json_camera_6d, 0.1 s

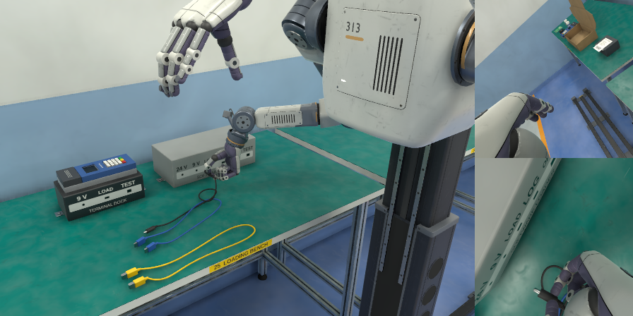R -93 57 1314, -80 60 -3, 44 61 66, 1, tips 18 34 107, 19 55 109, 6 45 63, -10 43 56, -22 42 51. L -50 -116 600, 1 90 43, 82 -25 51, 96, tips 15 12 123, 21 -106 124, 4 -106 125, -13 -107 122, -28 -104 102. Base. Camera 677, -1 -90 -43
{"right": {"position": [-0.093, 0.057, 1.314], "rotation": [-0.412, -0.513, 0.753, 0.437, 0.613, 0.658], "gripper": 0.001, "thumb": [0.018, 0.034, 0.107], "index": [0.019, 0.055, 0.109], "middle": [0.006, 0.045, 0.063], "ring": [-0.010, 0.043, 0.056], "little": [-0.022, 0.042, 0.051]}, "left": {"position": [-0.050, -0.116, 0.600], "rotation": [-0.566, -0.348, 0.747, 0.824, -0.249, 0.509], "gripper": 0.096, "thumb": [0.015, 0.012, 0.123], "index": [0.021, -0.106, 0.124], "middle": [0.004, -0.106, 0.125], "ring": [-0.013, -0.107, 0.122], "little": [-0.028, -0.104, 0.102]}, "base": [0.000, 0.000, 0.000]}

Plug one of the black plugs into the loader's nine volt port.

{"right": {"position": [-0.087, 0.058, 1.319], "rotation": [-0.372, -0.501, 0.781, 0.451, 0.639, 0.624], "gripper": 0.000, "thumb": [0.018, 0.040, 0.103], "index": [0.020, 0.045, 0.103], "middle": [0.006, 0.045, 0.063], "ring": [-0.011, 0.042, 0.057], "little": [-0.022, 0.042, 0.051]}, "left": {"position": [-0.050, -0.116, 0.600], "rotation": [-0.566, -0.348, 0.747, 0.824, -0.249, 0.508], "gripper": 0.096, "thumb": [0.015, 0.012, 0.123], "index": [0.021, -0.106, 0.124], "middle": [0.004, -0.106, 0.125], "ring": [-0.013, -0.107, 0.122], "little": [-0.028, -0.104, 0.102]}, "base": [0.000, 0.000, 0.000]}
